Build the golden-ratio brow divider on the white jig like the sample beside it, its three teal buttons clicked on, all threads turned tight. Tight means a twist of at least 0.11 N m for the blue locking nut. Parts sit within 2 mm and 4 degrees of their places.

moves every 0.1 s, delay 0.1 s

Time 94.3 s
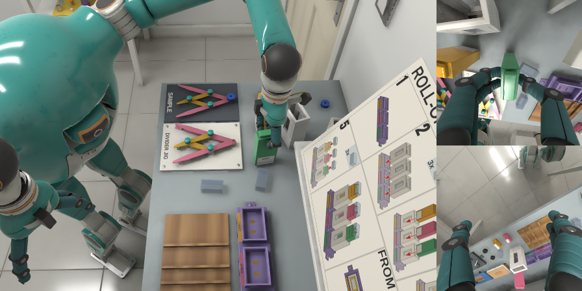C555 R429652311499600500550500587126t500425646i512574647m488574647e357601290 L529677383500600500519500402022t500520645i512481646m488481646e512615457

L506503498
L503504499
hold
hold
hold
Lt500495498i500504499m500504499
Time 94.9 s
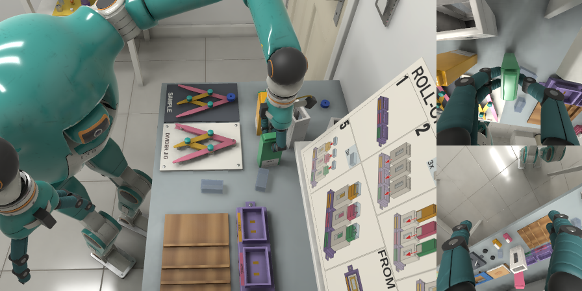C555 R429652311499600500550500587126t500425646i512574647m488574647e357601290 L531679382500600500519500402023t500521645i512481647m488480647e512616455

Lt500499500i500501500m500501500
Lt500502500i500498500m500498500
Lt500503500i500497500m500497500
Lt500504500i500496500m500496500
Li500496500m500496500
Lm500498500
Lt500502500m500499500
Lm500499500
hold
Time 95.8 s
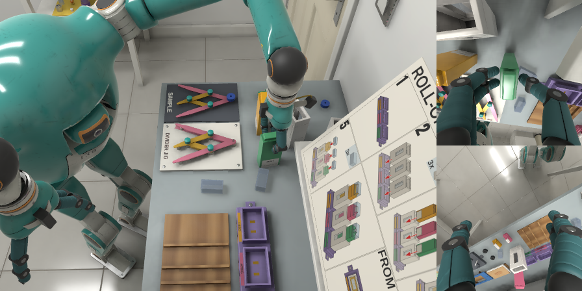C555 R429652311499600500550500587126t500425646i512574647m488574647e357601290 L531678382500600500519500402033t500525646i512475647m488476647e512616455

L500495500
L500487500
L500479500
L500474500
L504475508500495500500
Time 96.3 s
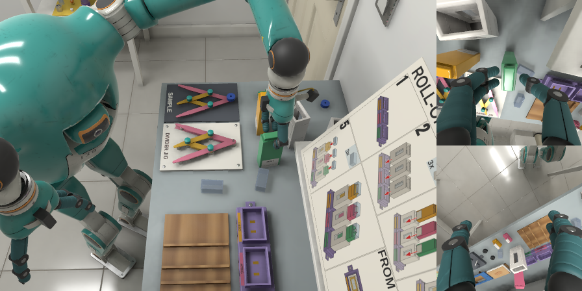C555 R429652311499600500550500587126t500425646i512574647m488574647e357601290 L531672382500600500519500402034t500526646i512475647m488475647e512614455

L510478521500485500500e494488516
L517485533500474500500
L521493541500466500500
L523499542501459500500
L524501539501454500500
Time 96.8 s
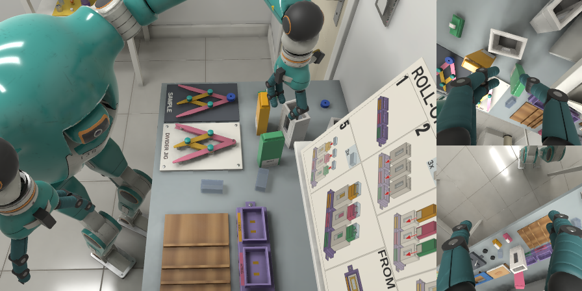C555 R429652311499600500550500587126t500425646i512574647m488574647e357601290 L539663398500600499559499419034t500526646i512475647m488475647e509610465

L524501536500452500500
L524501536500451500500e495499518
L523501536501451500500e495499515
L523501535500452500500e496501514
L524507532500453500500e498504511
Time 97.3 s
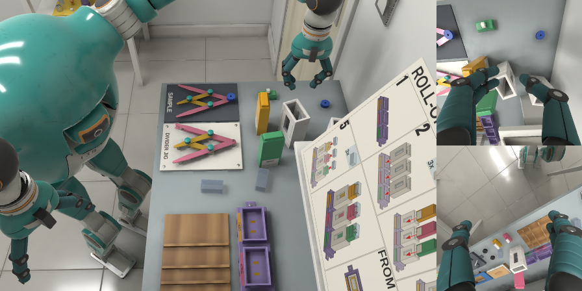C555 R429652311499600500550500587126t500425646i512574647m488574647e357601290 L552664418500600500600500498034t500526646i512475647m488475647e507611476

L525516528500454500500e501506506
L523526522501459500500e503508501
L521532515501467500500
L519535509500472500500
L518537507500475499500
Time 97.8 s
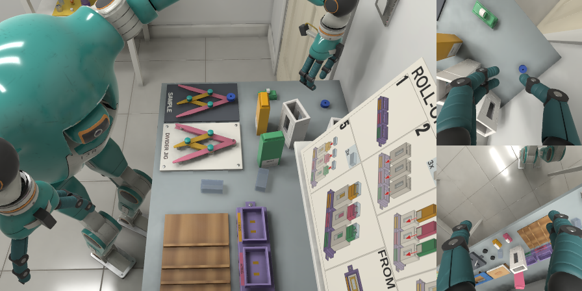C555 R429652311499600500550500587126t500425646i512574647m488574647e357601290 L565676430500600500574500568034t500526646i512475647m488475647e508615478

L518535505500480499500
L518530503500487500500
L516524502500493500500
L514518501
L510511500
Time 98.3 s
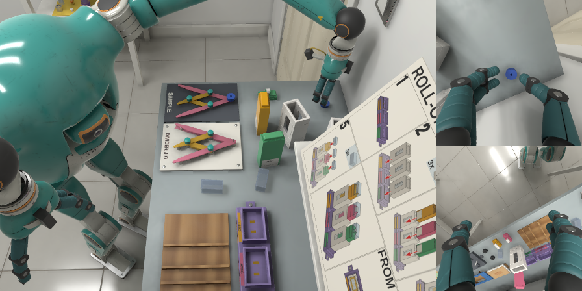C555 R429652311499600500550500587126t500425646i512574647m488574647e357601290 L575693432499600500552500585034t500526646i512475647m488475647e512623472

L505506500
L502503500
hold
hold
hold
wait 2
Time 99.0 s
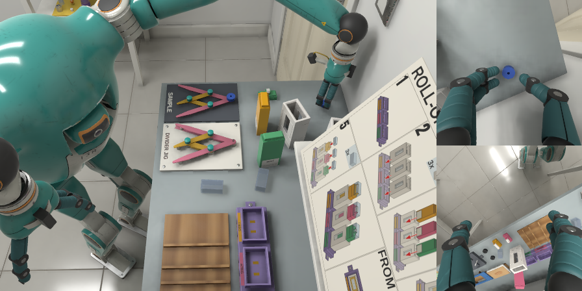C555 R429652311499600500550500587126t500425646i512574647m488574647e357601290 L577695432500600500552500585034t500526646i512475647m488475647e513625470

L500502501
L500505501
L500508501
L500509500
L499507499
L499504499
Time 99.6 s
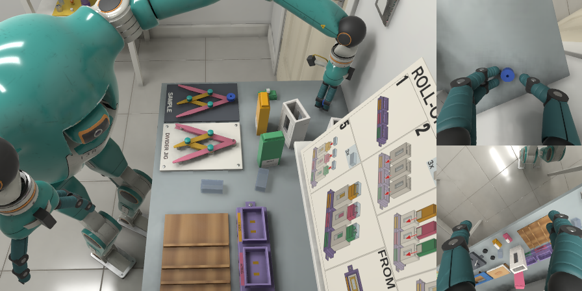C555 R429652311499600500550500587126t500425646i512574647m488574647e357601290 L577698433500600500552500585034t500526646i512475647m488475647e514627470

L500502500
hold
hold
hold
Lt500495500i500505500m500505500
hold
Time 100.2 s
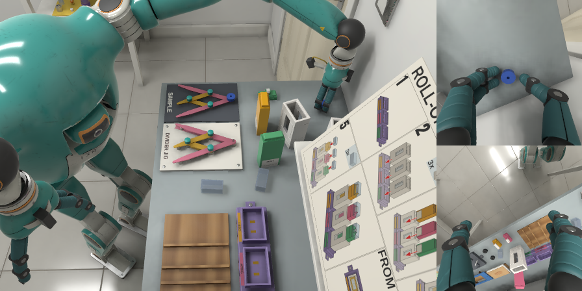C555 R429652311499600500550500587126t500425646i512574647m488574647e357601290 L577699432500600500552500585034t500526646i512475647m488475647e514627470

Lt500495500i500505500m500505500
Lt500495500i500505500m500505500
Lt500495500i500505500m500505500
Lt500495500i500505500m500505500
Lt500499500i500503500m500505500
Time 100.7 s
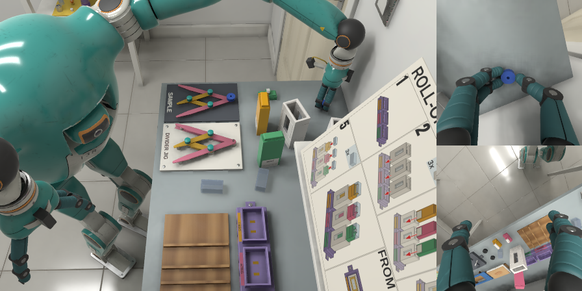C555 R429652311499600500550500587126t500425646i512574647m488574647e357601290 L577699432500600500552500585019t500518646i512482647m488483647e514627470

Lt500498499i500502499m500501499
Lt500494497i500504498m500503498
Lt500492497i500505498m500504498
L499495501
L497487501500499500500
L489479503
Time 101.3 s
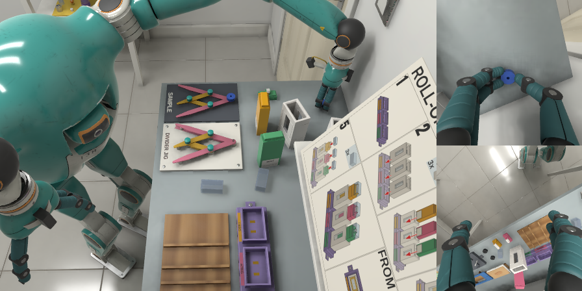C555 R429652311499600500550500587126t500425646i512574647m488574647e357601290 L576699432500600500552500585017t500517645i512483647m488484646e514627470

L476475507i500506498
L465476510500499500500
L459480510e480482536
L455487511500499501500
L452494511500499501500
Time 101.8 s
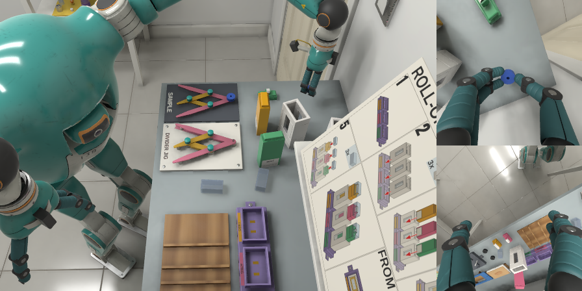C555 R429652311499600500550500587126t500425646i512574647m488574647e357601290 L562687436501600500551500586017t500517645i512483647m488484646e506618485

L451499511500499501500
L451500511500499501500
L451500510500499501500
L450500509500499501500
L451500501500499501500
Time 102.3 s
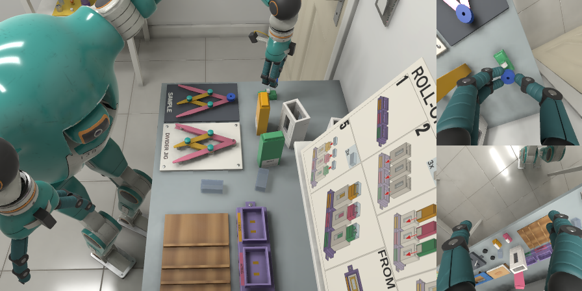C555 R429652311499600500550500587126t500425646i512574647m488574647e357601290 L536686442501600500549500587017t500517645i512483647m488484646e494619505

L453500489500499501500
L461500475500498501500
L473500462e517485475
L484500454500499501500
L492499451500499501500
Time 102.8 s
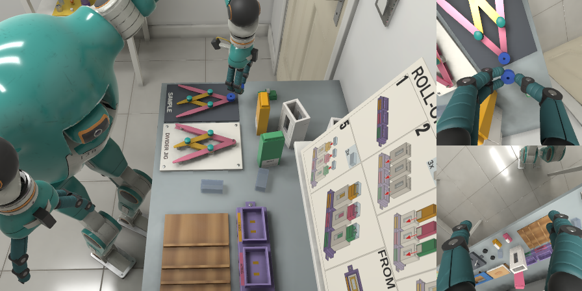C555 R429652311499600500550500587126t500425646i512574647m488574647e357601290 L513686434501600500547500588017t500517645i512483647m488484646e493618505

L496500450500499501500
L497500450
L497501452499499500500
L497503455e513493454
L498507465499499500500e508494464
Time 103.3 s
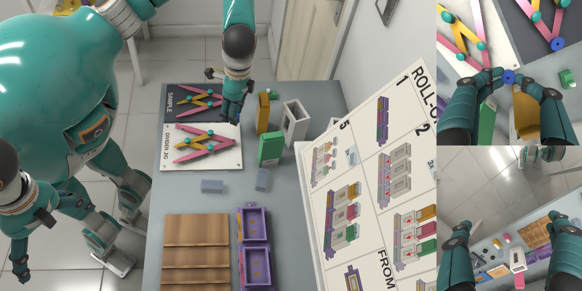C555 R429652311499600500550500587126t500425646i512574647m488574647e357601290 L510686406500600501545499589017t500517645i512483647m488484646e505610479

L499511480e505499478
L500511492e504504490
L500507498500500500500
hold
hold
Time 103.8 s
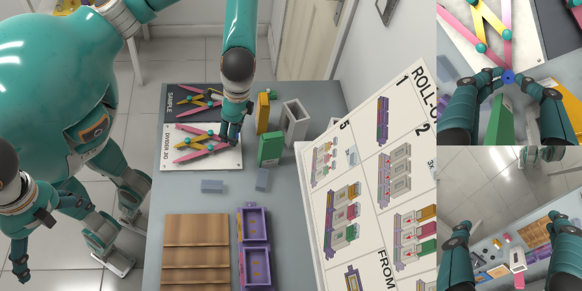C555 R429652311499600500550500587126t500425646i512574647m488574647e357601290 L509690396500600500544500590017t500517645i512483647m488484646e508609467

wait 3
L500501500
hold
L500500500
hold
L500500500500500502500
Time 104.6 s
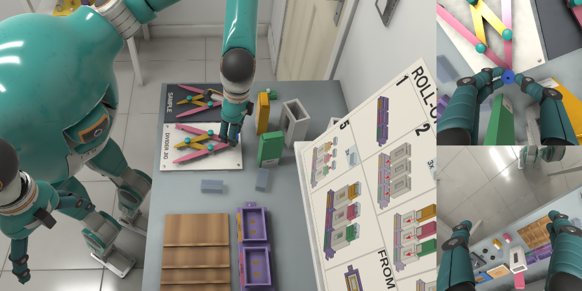C555 R429652311499600500550500587126t500425646i512574647m488574647e357601290 L509690396500600500544500590017t500517645i512483647m488484646e508609467

L500501501499500506500
L501502501499500506500
L501502501500500503500
L500503501
L499504500
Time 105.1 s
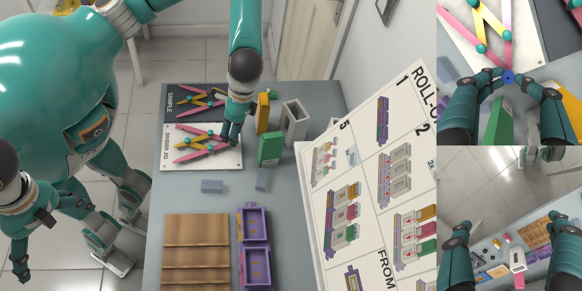C555 R429652311499600500550500587126t500425646i512574647m488574647e357601290 L509691396493600500544503590017t500517645i512483647m488484646e509611468

L499504500
L500503500
L500503500
L500503500
L500502500
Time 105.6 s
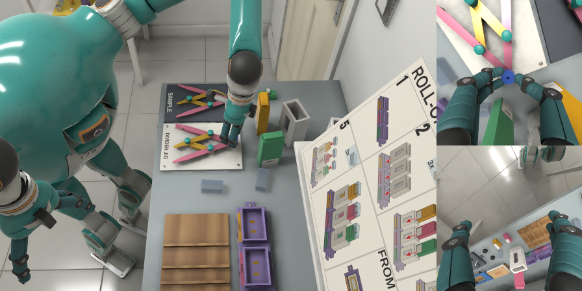C555 R429652311499600500550500587126t500425646i512574647m488574647e357601290 L509693396493600500544503590017t500517645i512483647m488484646e509612468

L500501500
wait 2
Lt500497499i500503499m500502499
Lt500500501i500501500m500501500
Lt500502500i500498500m500498500
Lt500503500i500497500m500497500
Lt500504499i500496500m500496500
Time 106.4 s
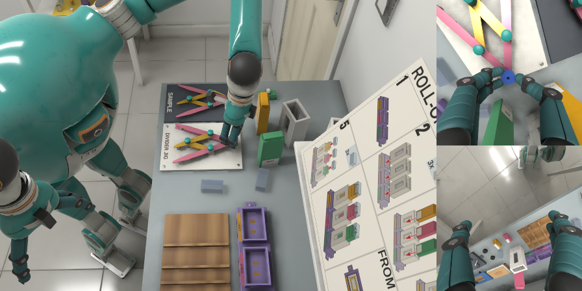C555 R429652311499600500550500587126t500425646i512574647m488574647e357601290 L509693396493600500544503590019t500518646i512483647m488483646e509612468

hold
Lt500502500i500497500
Lm500498500
L500500500500500498500t500501500
L499500500499500495500t500501500
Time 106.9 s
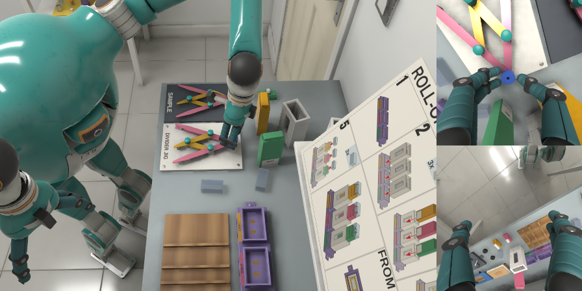C555 R429652311499600500550500587126t500425646i512574647m488574647e357601290 L509693396494600500544503590027t500522645i512478647m488479646e509612468

L499499500499500495500
L500500500499500497500
hold
hold
hold
Lt500496500i500506499m500505500
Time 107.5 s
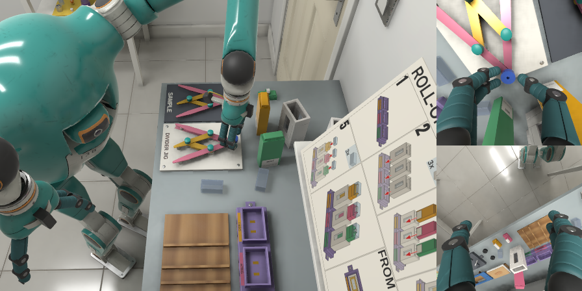C555 R429652311499600500550500587126t500425646i512574647m488574647e357601290 L509693396500600498544502590028t500523645i512478647m488478646e509611468

hold
Lt500496500i500505500
Lt500496500i500504500m500505500
Lt500496500i500499500m500505500
Lt500501500i500499500
Lt500498499i500503499m500501499
Lt500495498i500506499m500503498
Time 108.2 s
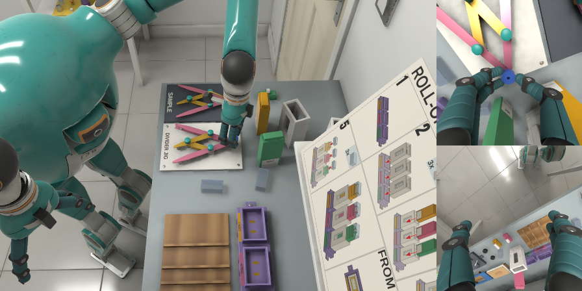C555 R429652311499600500550500587126t500425646i512574647m488574647e357601290 L509693396500600498545502590019t500519646i512482647m488484647e509611468

Lt500496499i500504499m500502499
Lt500496499
hold
Lt500496499i500504499m500503499
hold
L500500500500505500500t500495499m500504499
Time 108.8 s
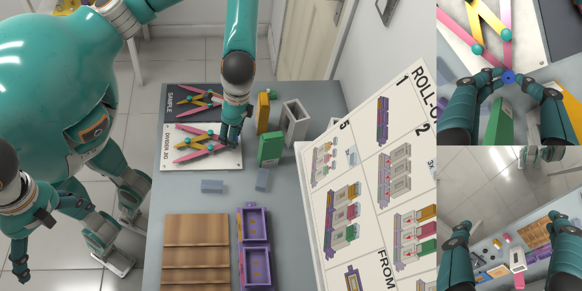C555 R429652311499600500550500587126t500425646i512574647m488574647e357601290 L509693396500600498545502590017t500518645i512483647m488484646e509611468

L500500500500514500500
L500500500500527500500
L501500500500542500500t500495498e501503499
L501500499500551500500i500505499
L501500499500554500500
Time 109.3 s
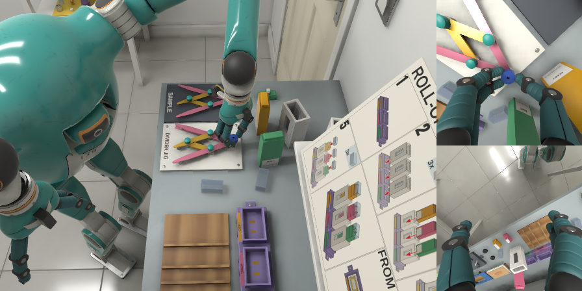C555 R429652311499600500550500587126t500425646i512574647m488574647e357601290 L509693396499600499582501557017t500517645i512483647m488484647e509612468

L501500499500555500500t500494498i500506498m500505498
L501500499500555500500e502504499
L501500499500555500500
L501500499499555500500
L500501499499555500500e501502499
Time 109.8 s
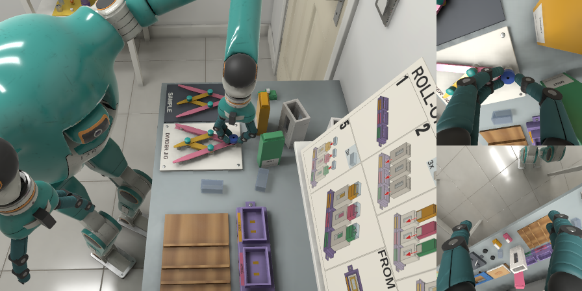C555 R428652311499600500550500587126t500425646i512574647m488574647e357601290 L509693396498600501591502458017t500517645i512483647m488484646e511616467

L500500499500554500500
L500500499500554500500
L500500499499555500500
L500500500499555500500e501504501
L500500499500555499500
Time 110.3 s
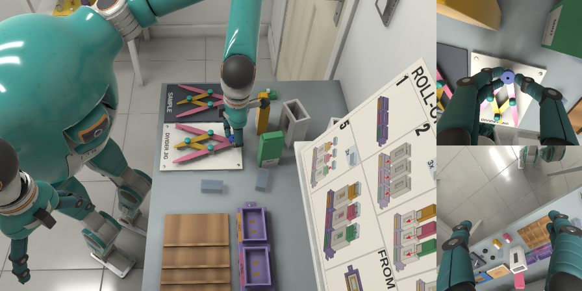C555 R429652311499600500550500587126t500425646i512574647m488574647e357601290 L509693395500600502510502401016t500517645i512483647m488484646e512618467

L500500499500555499500
L500500500499555500500e500502502
L500500500499554501500
L500500500500554500500
L500500500500555500500
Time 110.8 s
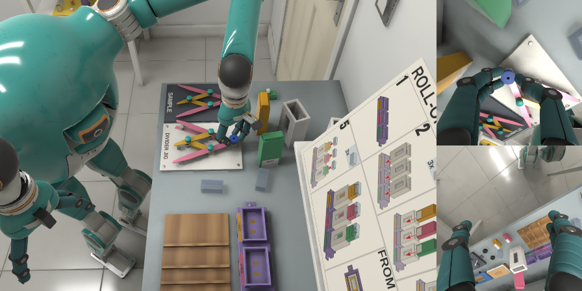C555 R429652311499600500550500587126t500425646i512574647m488574647e357601290 L509693395501600501420502441016t500517645i512483647m488484646e512620468

L499500500500555500500e500502502
L500501501499555500500
L500500501499555500500
L500500501500548500500
L500501500500534500500e500500501
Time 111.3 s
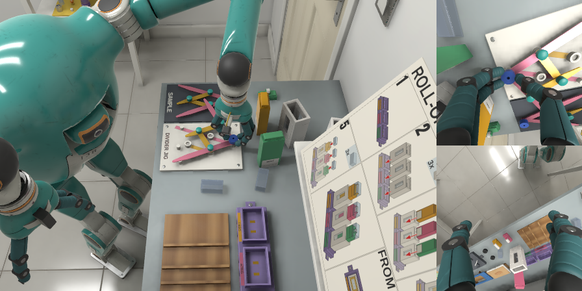C555 R429652311499600500550500587126t500425646i512574647m488574647e357601290 L508693396502600499408502538016t500517645i512484647m488485646e513623470

L500500500500520500500
L500500500
hold
L500500500500500500500
hold
L500500500501499501500
L500500500501498502500
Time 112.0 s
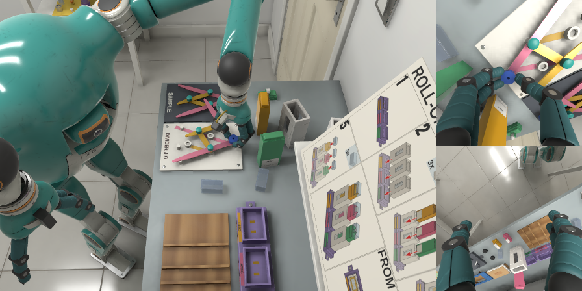C555 R429652311499600500550500587126t500425646i512574647m488574647e357601290 L508694396502600499420502561016t500517645i512484647m488485646e513623470

L501500499502497502500
L501500499502494502500
L500500499501490502500
L500500499501486501500
L501500499501484500500
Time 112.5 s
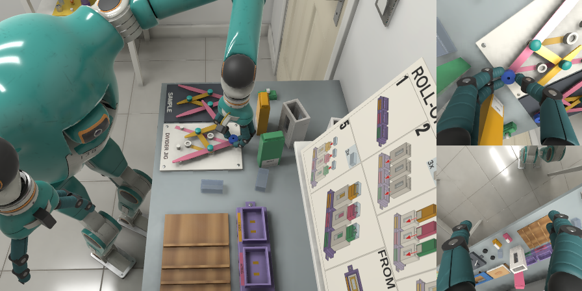C555 R429652311499600500550500587126t500425646i512574647m488574647e357601290 L509694396498600502415497552016t500518645i512484646m488485646e513623469

L501500499501484500500m500504499
L500500499501486500500
L500500500501489499500
L500500500500492499500
L500500500500495500500
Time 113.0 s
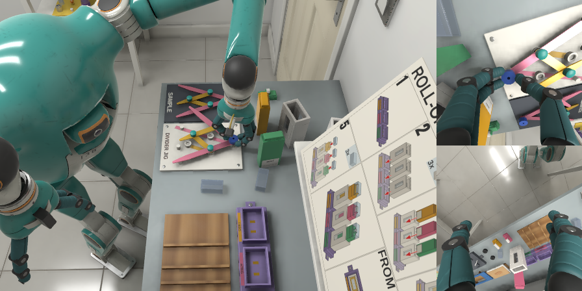C555 R429652311499600500550500587126t500425646i512574647m488574647e357601290 L509693396498600503404497527017t500518645i512484646m488485646e513623468

hold
hold
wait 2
Lt500490496i500507497m500506498
L501500499500499501500t500488495i500508497m500507498
L501500499501498502500i500509497m500508498
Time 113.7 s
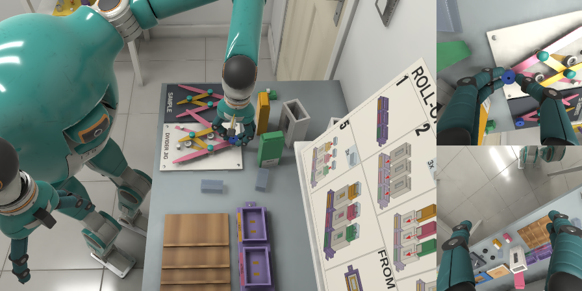C555 R429652311499600500550500587126t500425646i512574647m488574647e357601290 L509693396497600503403497523016t500518645i512484646m488485646e513623468

L501500499502497503500
L501500499502497503500
L501500499501497502500
L501500499501497502500
hold
